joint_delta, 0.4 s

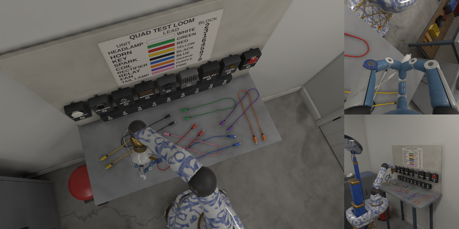R joints -7 33 24 83 13 94 -76, 390 239 128, -58 16 -80, -15 94 30, 1, tips 0 -8 133, 5 4 130, -8 7 133. Torso joints 478. Base. Camera 264 144 1225, 30 -10 -95, -32 -95 0

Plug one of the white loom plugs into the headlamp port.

R534413488542602481615504t500515488i485491486m520486481
